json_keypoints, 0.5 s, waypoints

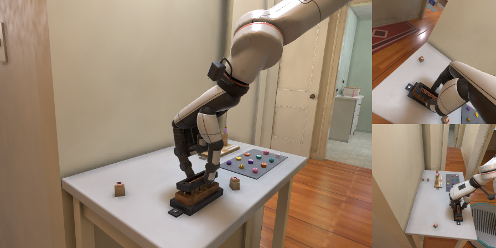R 484 374 63, -13 -2 -99, 97 21 -13, 16, tips 21 39 177, 22 90 178, 9 63 92, -14 59 82, -31 58 74. Camera 106 703 277, 78 -60 -21, -60 -80 3
{"arm": {"points": [499.9, 375.8, 182.1, 466.7, 370.2, 65.5, 501.3, 377.7, 60.8], "thumb": [21.3, 39.4, 177.2], "index": [21.7, 90.0, 178.3], "middle": [9.4, 62.7, 92.0], "ring": [-14.4, 59.4, 82.0], "little": [-31.0, 58.3, 74.3]}}

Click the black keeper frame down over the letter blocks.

{"arm": {"points": [490.2, 373.8, 179.5, 471.6, 370.6, 60.6, 491.6, 374.9, 59.1], "thumb": [22.2, 47.2, 175.6], "index": [22.4, 83.5, 176.9], "middle": [9.3, 62.7, 91.9], "ring": [-14.7, 59.7, 81.9], "little": [-30.5, 58.2, 74.1]}}
